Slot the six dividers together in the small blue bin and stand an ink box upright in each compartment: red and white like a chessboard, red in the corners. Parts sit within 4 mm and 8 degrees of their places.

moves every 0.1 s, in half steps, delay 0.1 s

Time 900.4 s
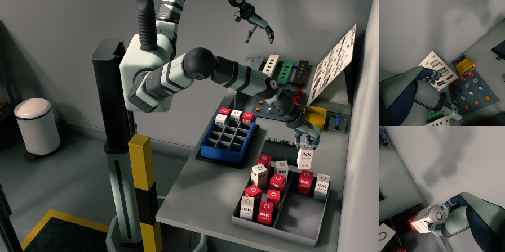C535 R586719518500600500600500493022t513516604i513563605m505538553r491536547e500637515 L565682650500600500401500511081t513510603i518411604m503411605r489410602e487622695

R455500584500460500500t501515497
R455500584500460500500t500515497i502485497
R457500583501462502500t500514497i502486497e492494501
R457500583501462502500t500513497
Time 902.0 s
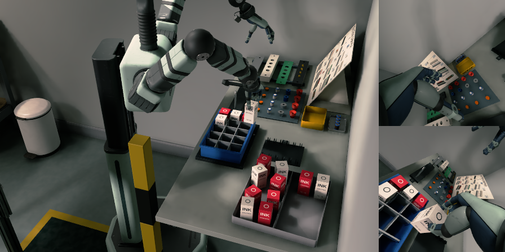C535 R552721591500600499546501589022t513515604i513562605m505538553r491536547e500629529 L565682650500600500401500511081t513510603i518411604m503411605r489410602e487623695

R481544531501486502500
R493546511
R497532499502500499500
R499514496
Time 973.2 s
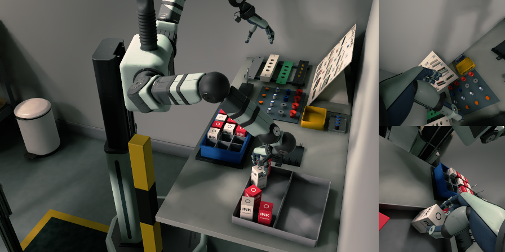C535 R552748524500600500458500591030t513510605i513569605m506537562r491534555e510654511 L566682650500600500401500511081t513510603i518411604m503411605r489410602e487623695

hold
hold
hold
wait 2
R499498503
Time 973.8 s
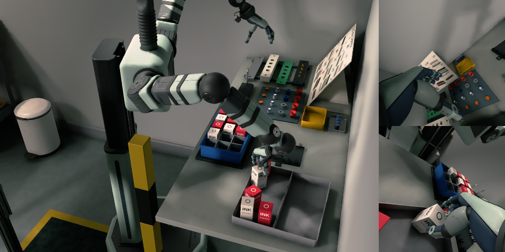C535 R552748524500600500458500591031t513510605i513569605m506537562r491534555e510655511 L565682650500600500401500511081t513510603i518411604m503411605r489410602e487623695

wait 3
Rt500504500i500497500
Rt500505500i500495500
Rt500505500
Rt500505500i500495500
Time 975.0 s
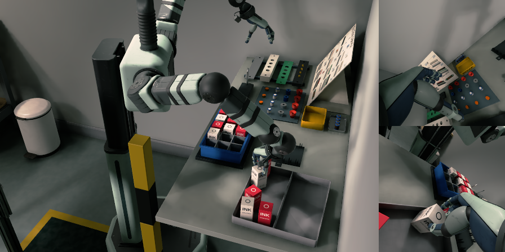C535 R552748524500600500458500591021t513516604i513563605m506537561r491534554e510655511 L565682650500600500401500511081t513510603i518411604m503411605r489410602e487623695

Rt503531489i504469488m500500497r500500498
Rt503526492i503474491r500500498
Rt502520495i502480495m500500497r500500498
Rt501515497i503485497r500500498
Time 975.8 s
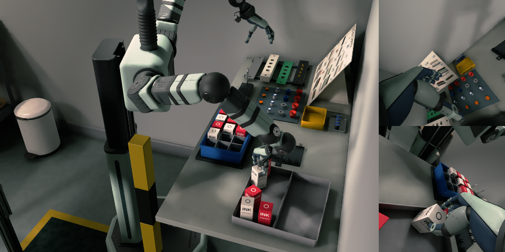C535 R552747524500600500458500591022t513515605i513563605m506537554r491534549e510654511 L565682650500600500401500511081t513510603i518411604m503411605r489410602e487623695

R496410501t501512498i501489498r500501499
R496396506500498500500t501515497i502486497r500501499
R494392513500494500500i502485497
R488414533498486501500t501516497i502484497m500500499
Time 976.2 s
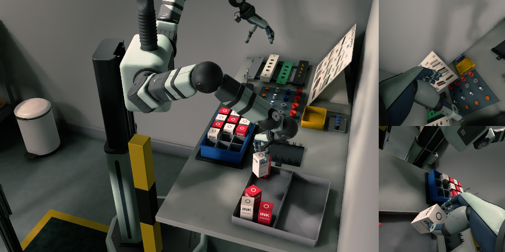C535 R552730524500600500458500591023t513515605i512563605m506538553r491536548e504644511 L565682650500600500401500511081t513510603i518411604m503411605r489410602e487623695

R480454563498474501500t501517496
R476486583501464502500i502484496
R474498590501460502500t501516497
R472502589500460500500t501515497i502485497e517486551
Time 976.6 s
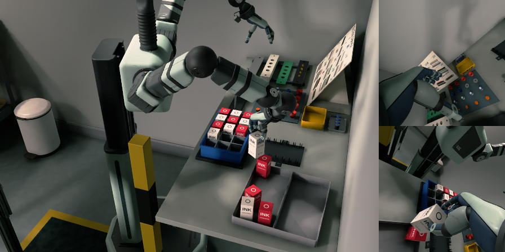C535 R549718536500600500443500582022t513516604i512563606m506538553r491536547e502636518 L565682650500600500401500511081t513510603i518411604m503411605r489410602e487623695

R471502587500460500500
R471502585500462500500i502484497
R473502586500462500500t501516497
R475506586502462499500
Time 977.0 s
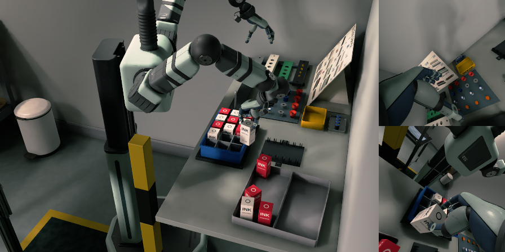C535 R544719555500600499421500562022t513516604i513563605m506538553r491536547e505633531 L565682650500600500401500511081t513510603i518411604m503411605r489410602e487623695

R474512584502462499500
R479526566500472500500t500514497i501485497r500500499
R488546533500486500500
R494548508t500513497i501487497
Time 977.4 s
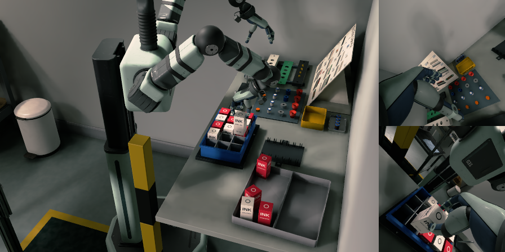C535 R539722573500600499408500539022t513516604i513563606m506538553r491536547e509633544 L565682650500600500401500511081t513510603i518411604m503411605r489410602e487623695

R497532497502498499500t501513498
R499514496t501512498i502488498
R497504499500500500500t501515497i502486497
Rt502517497i502485497
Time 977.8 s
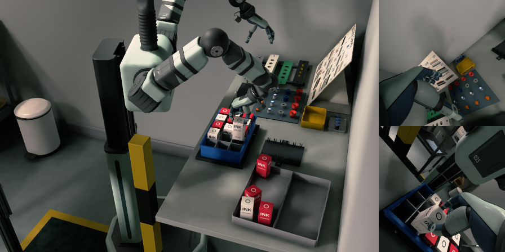C535 R539730574500600500407500536022t512515604i512562605m506538553r491536546e512636547 L566682650499600500401499511081t513510603i518411604m503411605r489410602e487623695

Ri502484496
Rt502518496i502483496
Rt501517496
Rt501516497i501484497
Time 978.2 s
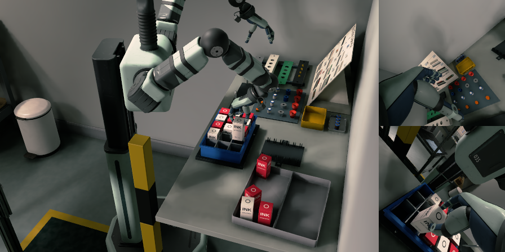C535 R539730574500600500407500537022t512515605i513562605m506538553r491536546e512636547 L565682650500600500401500511081t513510603i518411604m503411605r489410602e487623695

R496498495
hold
Rt501514497i502485497
Rt501512498i502488497
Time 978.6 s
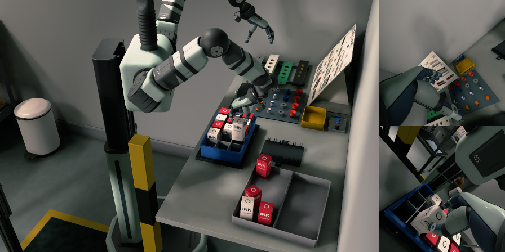C535 R539730574500600500407500537022t512516604i512563606m506538553r491536546e512636547 L565682650500600500401500511081t513510603i518411604m503411605r489410602e487623695

Rt501510498i502490498
R497500499t501509498i501491498
R497504499498500501500t501512498i501488498r500500501
R497508499499498503500t501517496i501483496m500500501
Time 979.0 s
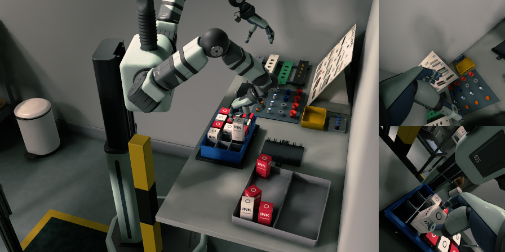C535 R539730574500600500407500537023t512515604i513563605m506538553r491536546e512636547 L565682650500600500401500511081t513510603i518411604m503411605r489410602e487623695

R497510497499498503500t502524494i503477494
R497510497
R497510499t502522495i503479494
R497510499t502521495i502480494m500500499
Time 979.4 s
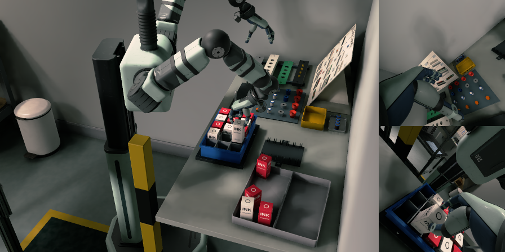C535 R539732573499600499407499536022t512516604i514562605m506538553r491536547e513638548 L565682650500600500401500511081t513510603i518411604m503411605r489410602e487623695

R497508499t502519496i501482495r500500499
Rt501517496i501484496
Rt501516497i501485497
hold
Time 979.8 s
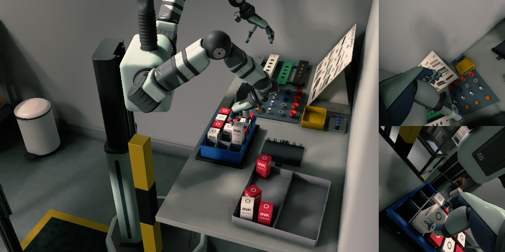C535 R539734573499600499407499536022t512515604i513562605m506538553r491536547e514639549 L565682650500600500401500511081t513510603i518411604m503411605r489410602e487623695

Rt502515497i502486497
R497506499t501514497
R497522499t501513498i501487498
R497536499t501514497i501486497
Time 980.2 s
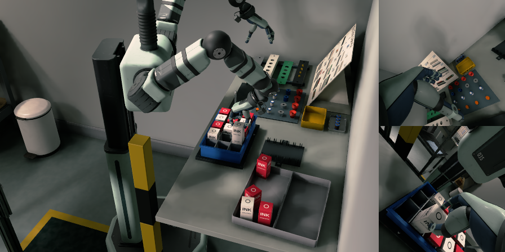C535 R539735573499600499407499536022t513515604i513563605m506538552r491536546e514639549 L565682650500600500401500511081t513510603i518411604m503411605r489410602e487623695

R499542498t501516497i501484497
R499538498
R499528498t501515497i502485497
R497520499t501514498i502486497
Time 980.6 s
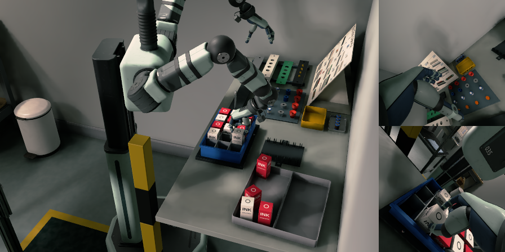C535 R539743573498600499407499536022t513515604i512563606m506538552r491536546e518644550 L566682650500600500401500511081t513510603i518411604m503411605r489410602e487623695

R496518499t501512498i502488497
R497514499t500511499i501489498
R497506499t501511498
Rt501515497i502486497
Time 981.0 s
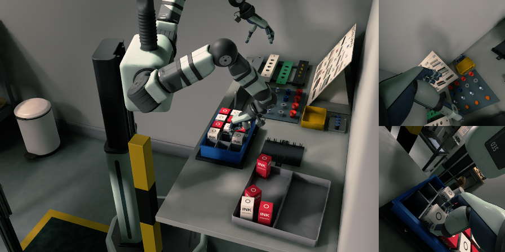C535 R539747573499600499407499536023t513515605i513562605m506538552r491536546e519647551 L565682650500600500401500511081t513510603i518411604m503411605r489410602e487623695

Rt501516497i502485497
hold
R497500499t500509499i500491499
Rt500501500i500499500
Rt500499500i500501500
Rt500499500
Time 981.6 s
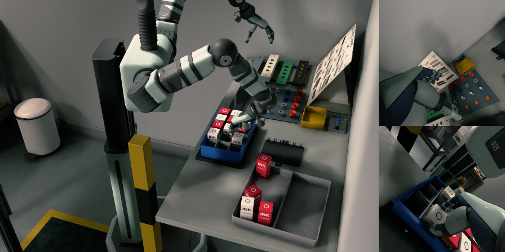C535 R539748573499600499407499536024t512514605i512564606m506538552r491536546e520647551 L565682650500600500401500511081t513510603i518411604m503411605r489410602e487623695

Rt500499500i500501500
Rt500499500i500501500
Rt500498500i500502500
hold
Rt500499500m500499502r500499502
Rm500500505r500499504
R497488499t500501500m500500506r500499504
R497466499i500499500m500500505r500499505
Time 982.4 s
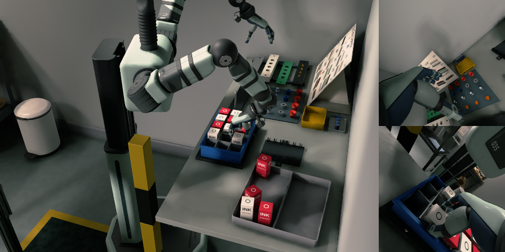C535 R539748573499600499407499536027t512512605i513566606m506537555r491535549e520647551 L565682650500600500401500511081t513510603i518411604m503411605r489410602e487623695

R499450492500504500500m500500505r500499505
R501448477500510500500m500499504
R502458455500520500500r500500503e482476449
R506478433499530498500e485488433
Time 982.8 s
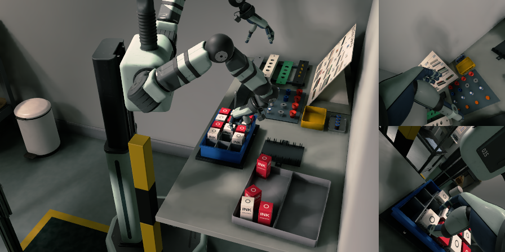C535 R540738570499600499409499541026t512513605i513566606m506537561r491534554e516641548 L565682650500600500401500511081t513510603i518411604m503411605r489410602e487623695

R508494420500534500500
R509500417500536500500
R509500417499538498500
R509500417499538498500
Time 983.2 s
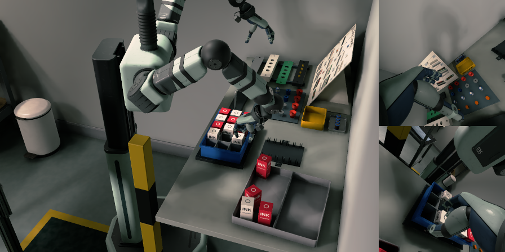C535 R541737553499600499422500563026t512513605i513566606m506536562r491534555e512640534 L566682650500600500401500511081t513510603i518411604m503411605r489410602e487623695

R509498417500538500500
R509498417500538500500
R509498417499538498500
R510500419499538498500
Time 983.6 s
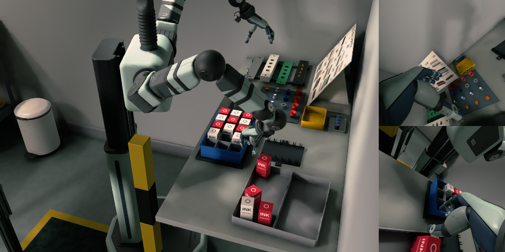C535 R543737535499600500443500582026t512513605i513566606m506536562r491534555e507641520 L565682650500600500401500511081t513510603i518411604m503411605r489410602e487623695

R510500419499538498500
R510500419500538500500
R510498419500538500500
R507498418500538500500
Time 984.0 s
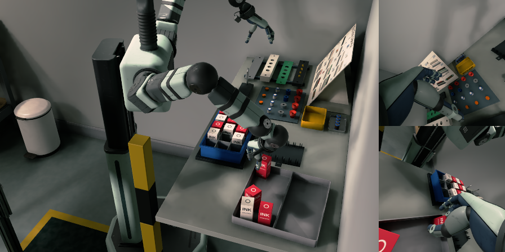C535 R545737520499600500466500594026t512513605i513566606m506536562r491534555e501645508 L565682650500600500401500511081t513510603i518411604m503411605r489410602e487623695

R508498420499538498500
R510498419499538498500
R510498419499536498500
R510500419500536500500
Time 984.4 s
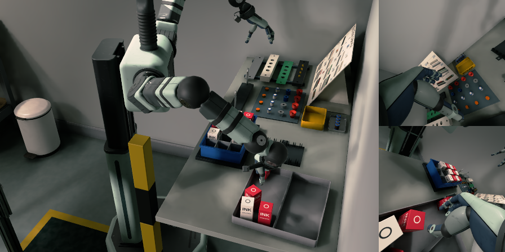C535 R547737502500600500494500600026t512513605i513566606m506536562r491534555e495650498 L565682650500600500401500511081t513510603i518411604m503411605r489410602e487623695

R509500424500538500500
R508500426499536498500
R507506437497530499500
R504520459497520499500
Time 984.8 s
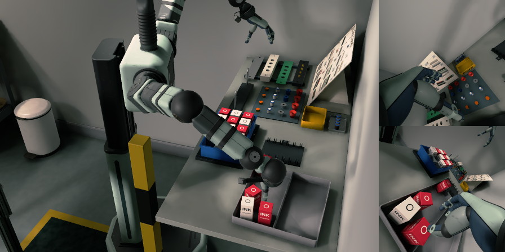C535 R550737483500600500524500597026t512513605i513566606m506536562r491534555e490657491 L565682650500600500401500511081t513510603i518411604m503411605r489410602e487623695

R501522479500512500500
R500512494
hold
hold
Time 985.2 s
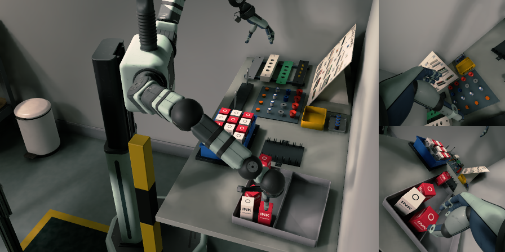C535 R550741478499600500531500595026t512513605i513566606m506536562r491534555e490663489 L565682650500600500401500511081t513510603i518411604m503411605r489410602e487623695

hold
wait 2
R499496504
R498496507
hold
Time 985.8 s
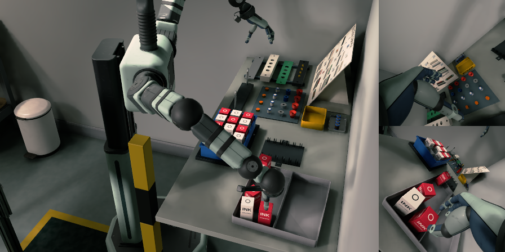C535 R550741478500600500531500595026t512513605i513566606m506536562r491534555e490662489 L565682650500600500401500511081t513510603i518411604m503411605r489410602e487623695

hold
R499500503
R496512501t500497500i500503500
R492526502499498498500
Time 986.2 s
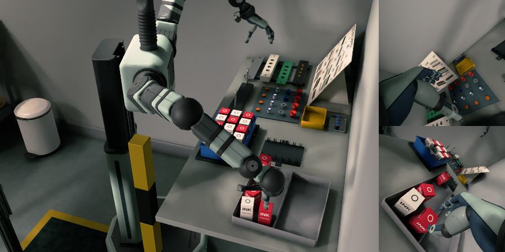C535 R550741479500600500531500595026t512513605i513566606m506536562r491534555e490662489 L565682650500600500401500511081t513510603i518411604m503411605r489410602e487623695

R492532502
R497530503
R499518503
hold
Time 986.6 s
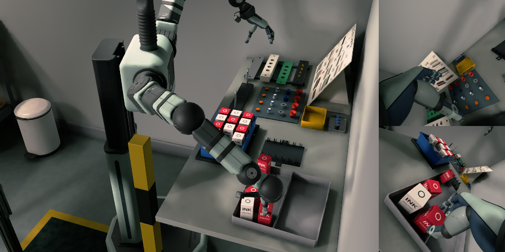C535 R550748479500600500530500595030t512510605i513568606m506536562r491534555e491665489 L565682650500600500401500511081t513510603i518411604m503411605r489410602e487623695

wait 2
Rt500504500i500497500
Rt500505500i500495500
Rt500505500
Rt500505500i500495500
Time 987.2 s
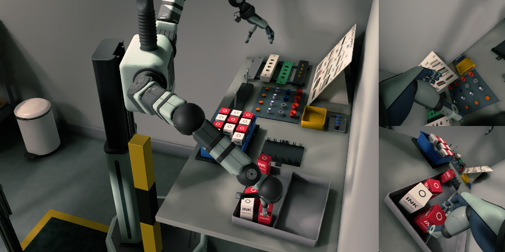C535 R550748479500600500530500595026t512512605i513566606m506536562r491534555e491666489 L565682650500600500401500511081t513510603i518411604m503411605r489410602e487623695

Rt501507499i501492499
Rt502523494i503477493m500500498r500500498
Rt503536487i505465486m500500497
Rt503533488i504468487r500500497
Rt503531490i504470489m500500497
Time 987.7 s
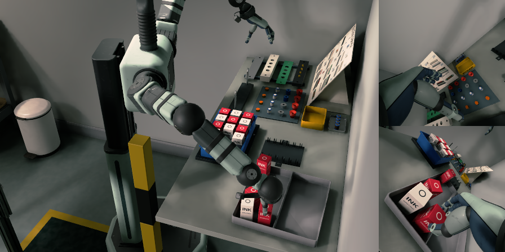C535 R550749479500600500530500595021t513516604i513562605m506536560r491534554e491666489 L565682650500600500401500511081t513510603i518411604m503411605r489410602e487623695

Rt503526492i502474491m500500497r500500498
Rt503522494i500477493r500500498
Rt503517496i502483496m500500497r500500498
Rt502513498i502487498r500500498
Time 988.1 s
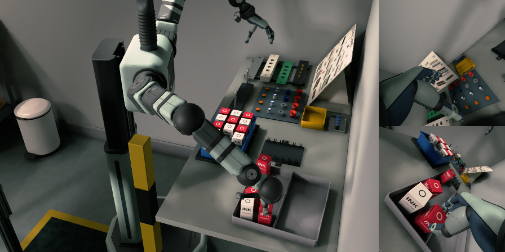C535 R550748479500600500530500595021t512516605i512562605m506536557r491534552e491666489 L565682650500600500401500511081t513510603i518411604m503411605r489410602e487623695

Rt501510498i501491498m500500497r500500498
R497486503t500507499i500493499m500501498r500501498
R497464503t500507499
R499438503t500510498i501489498m500501500
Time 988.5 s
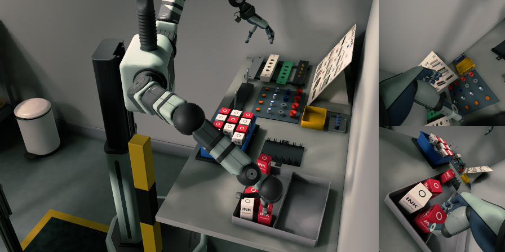C535 R550748479500600500530500595022t513515605i512563605m506537554r491534549e491665489 L565682650500600500401500511081t513510603i518411604m503411605r489410602e487623695

R497416503t501516497i502484497r500501499
R497404503t501519496i503481496
R497404503t501520495i503480495m500500499r500501499
R497416503i503481495
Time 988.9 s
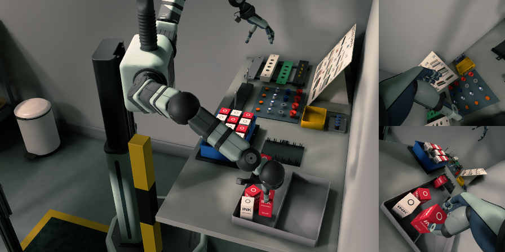C535 R550732479501600500530500595022t513515604i512562605m506537554r491536548e487656490 L565682650500600500401500511081t513510603i518411604m503411605r489410602e487623695

R496436501t501518496i502483496r500500499
R498462501t501517496
R499484503t501516497i502484496
R499494503t501515497
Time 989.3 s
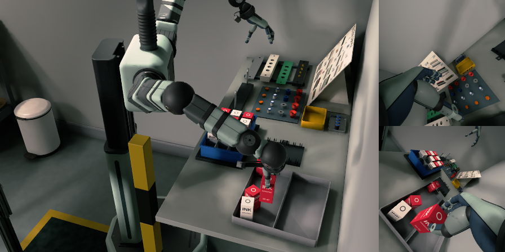C535 R550718479501600500530500595022t513515604i513562605m506537553r491536547e485650492 L565682650500600500401500511081t513510603i518411604m503411605r489410602e487623695

Ri502485497
Rt501515497i502486497
R497498503 B497500500
B486500500
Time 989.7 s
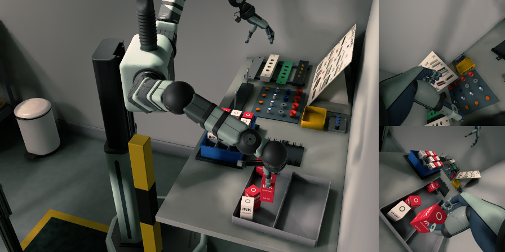C535 R550718479500600500530500595022t513515604i513562605m506537553r491536547e485650492 L565682650500600500401500511081t513510603i518411604m503411605r489410602e487623695

B471499500
Rt501516497i501484497 B458499500
B448499499
B442499499
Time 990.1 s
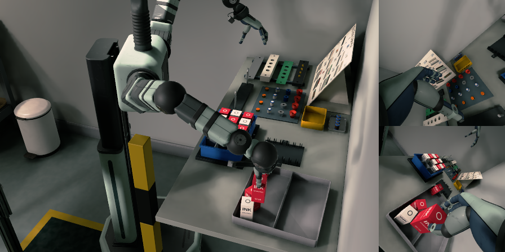C535 R543719479500600500530500595022t513515604i513562605m506537553r491536547e473650493 L559683650499600500401499511081t513510603i518411604m503411605r489410602e475623696

B441498500
Rt501513498i501487497 B445498500
Rt501511498i501489497 B454499500
Rt501509499i501491498 B465499500
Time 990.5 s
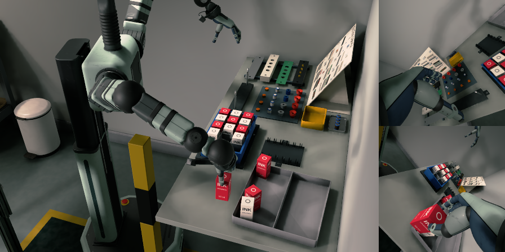C535 R513717482501600500530500595022t513515604i513562606m506537553r491536547e449650495 L529682653500600500401500511081t513510603i518411604m503411605r489410602e452623697

B480499500
Rt501514497i501487497
Rt501520495i502481495
Rt501521495
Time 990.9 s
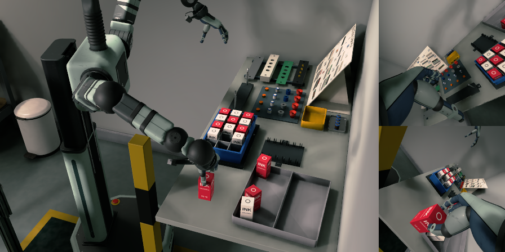C535 R503717482501600500530500595023t513515605i513562605m506537553r491536547e439651495 L519682653500600500401500511081t513510603i518411604m503411605r489410602e442623698

Ri503480495
hold
Rt501519496i502481496
hold
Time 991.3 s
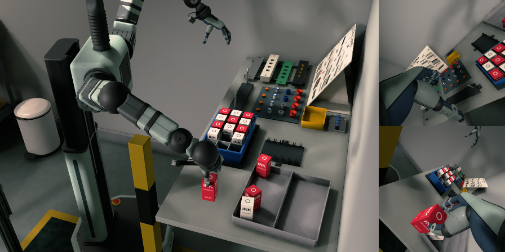C535 R505718482500600500530500595022t513515604i513562605m506537553r491536547e439650495 L521682653499600500401499511081t513510603i518411604m503411605r489410602e442623698

Rt501518496i502482496
Rt501515497i502485497
Rt501512498i502488498
R497496511t501511498i502489498
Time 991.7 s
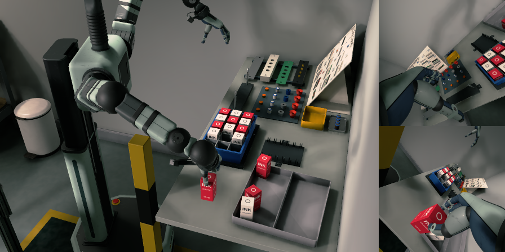C535 R504718482501600500530500595022t513515604i512562605m506537553r491536547e439650495 L520682653500600500401500511081t513510603i518411604m503411605r489410602e442623698

R500496534t500509498i501490498
R509496560t500509499i501491498
R519498584500502500500t500510499i501490498
R522500600t501514498i502487498
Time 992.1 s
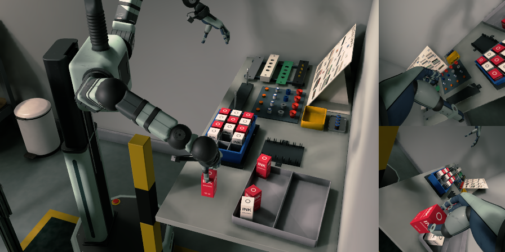C535 R505718488501600500530500595023t512514604i512562605m506537553r491536547e439647497 L520682653500600500401500511081t513510603i518411604m503411605r489410602e442623698

R522500606500502500500t501519496i502483496
R522500606
R522498606500502500500t501516496i502484496
R519500605500504500500t501514497i502486497
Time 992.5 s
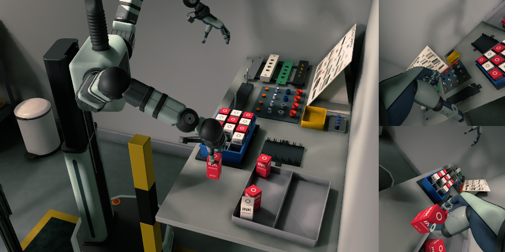C535 R511719510500600500532500595022t512515605i512562605m506537553r491536547e441642502 L520682653499600500401499511081t513510603i518411604m503411605r489410602e442623698

R521500605t501513498i502488498
R522500606i501487497
R522500606500502500500t501514498e533498529
R522500606
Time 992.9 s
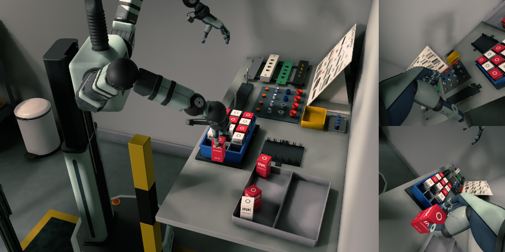C535 R517719533500600500533500594023t512515604i513562606m506537553r491536547e446639508 L520682653500600500401500511081t513510603i518411604m503411605r489410602e442623698

R521500605499502498500
R522500606499502498500
R522500606502502499500
R521504605502502499500
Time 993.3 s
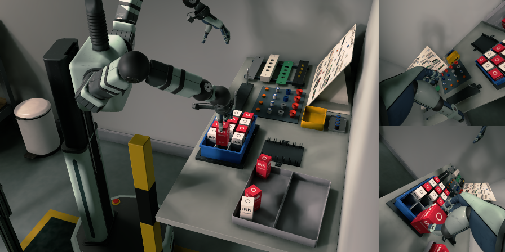C535 R522719556500600499535501594023t512515605i512562605m506537553r491536547e454638517 L520682653500600500401500511081t513510603i518411604m503411605r489410602e442623698

R521512598t501513498i502488498
R516524581500502500500
R508540546
R500546515
